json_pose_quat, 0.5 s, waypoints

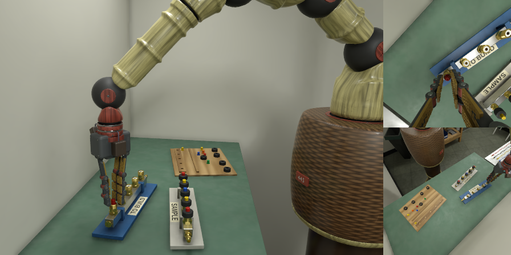R 751 -46 939, -1 0 -100, -86 -51 1, 20. Base. Camera 771 769 1333, -27 -93 -24, -96 27 3
{"arm": {"position": [0.751, -0.046, 0.939], "rotation": [0.002, 0.869, -0.495, -0.003], "gripper": 0.020}, "base": [0.000, 0.000, 0.000]}

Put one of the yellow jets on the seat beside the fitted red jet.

{"arm": {"position": [0.734, -0.068, 0.961], "rotation": [0.003, 0.867, -0.498, -0.004]}}
